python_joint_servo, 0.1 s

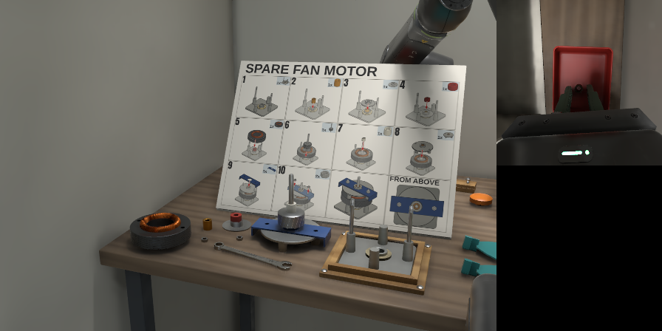R joints -25 69 49 21 58 -81, 686 301 27, -3 33 -94, 100 9 0, 28. Torso joints 527. Base. Camera -423 157 383, 88 37 -30, 38 -92 -2
arm.servo_j([-0.436, 1.197, 0.853, 0.375, 1.005, -1.418])
arm.gripper.move(0.028)
torso.move(0.527)
base.move(0.000, 0.000, 0.000)

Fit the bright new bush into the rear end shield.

arm.servo_j([-0.438, 1.179, 0.858, 0.372, 1.018, -1.411])
